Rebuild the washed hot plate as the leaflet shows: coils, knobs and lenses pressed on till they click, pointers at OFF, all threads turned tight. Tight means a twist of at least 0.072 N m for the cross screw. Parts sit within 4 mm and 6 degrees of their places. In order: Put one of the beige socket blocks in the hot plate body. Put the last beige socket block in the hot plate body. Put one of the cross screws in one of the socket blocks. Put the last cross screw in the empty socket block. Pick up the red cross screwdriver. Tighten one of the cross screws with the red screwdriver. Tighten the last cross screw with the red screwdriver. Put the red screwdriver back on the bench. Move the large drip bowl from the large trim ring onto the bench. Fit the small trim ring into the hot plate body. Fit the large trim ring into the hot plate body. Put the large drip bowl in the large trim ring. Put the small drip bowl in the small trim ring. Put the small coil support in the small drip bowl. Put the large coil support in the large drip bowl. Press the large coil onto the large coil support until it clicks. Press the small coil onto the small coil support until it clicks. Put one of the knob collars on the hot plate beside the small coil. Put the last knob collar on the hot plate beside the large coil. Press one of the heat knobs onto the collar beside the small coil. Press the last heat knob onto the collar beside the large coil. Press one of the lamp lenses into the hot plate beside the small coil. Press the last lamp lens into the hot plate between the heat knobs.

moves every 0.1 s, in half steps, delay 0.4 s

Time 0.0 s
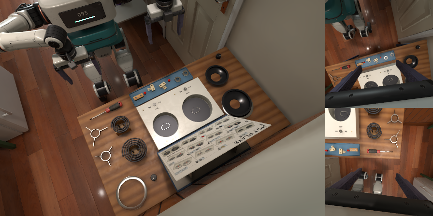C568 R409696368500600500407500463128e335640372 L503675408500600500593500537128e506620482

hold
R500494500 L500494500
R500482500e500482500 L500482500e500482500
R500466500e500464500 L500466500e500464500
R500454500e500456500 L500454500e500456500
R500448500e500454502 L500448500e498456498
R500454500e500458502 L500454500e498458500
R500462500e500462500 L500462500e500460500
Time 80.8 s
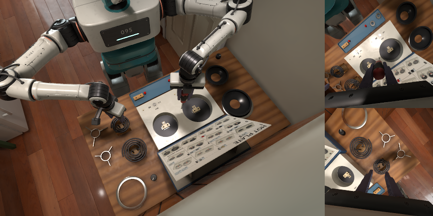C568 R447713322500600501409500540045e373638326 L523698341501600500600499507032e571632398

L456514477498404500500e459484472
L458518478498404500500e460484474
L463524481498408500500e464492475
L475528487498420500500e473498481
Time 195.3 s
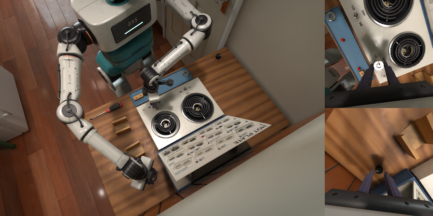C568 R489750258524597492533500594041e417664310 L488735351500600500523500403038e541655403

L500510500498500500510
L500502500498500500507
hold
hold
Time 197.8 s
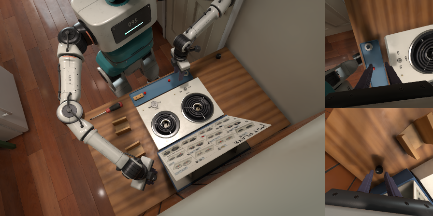C568 R489750258524597492533500594041e417665310 L524738397500600499542499409045e574652451

L507524505
L502508502
L500500500
hold
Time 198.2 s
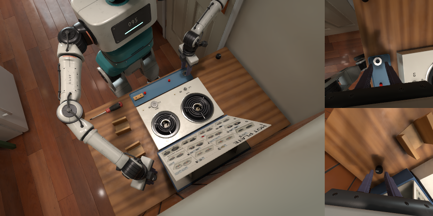C568 R489750258524597492533500594041e417665310 L535749411500600499547500412045e575657469

hold
L498510500
L496518501
L496520501
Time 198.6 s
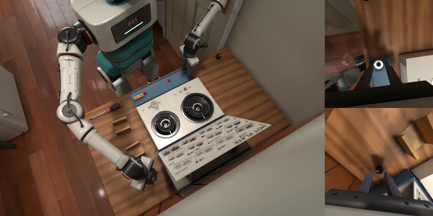C568 R489750258524597492533500594041e417664310 L536752412500600500548500412045e575658469

L500518500
L500512502
L500506500
hold
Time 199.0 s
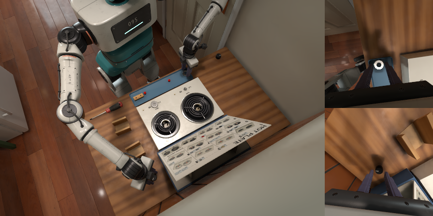C568 R489750258524597492533500594041e417664310 L535755412500600500548500412045e575659469

hold
L500500502500498500460
L500500502500498500460
L500500500500500500460
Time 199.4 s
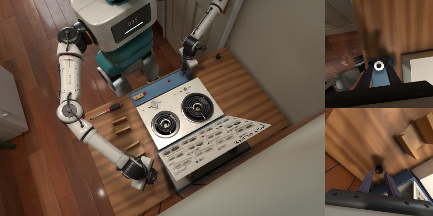C568 R489750258524597492533500594041e417664310 L535757412500600500548500412045e575661468

hold
L500500500500500500460
hold
L500498500
L500486500
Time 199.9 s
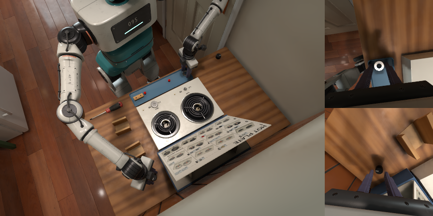C568 R489750258524597492533500594041e417664310 L535757412500600500548500412041e575661468

L502470498
L499450488
L496434474
L494430452
L493438430
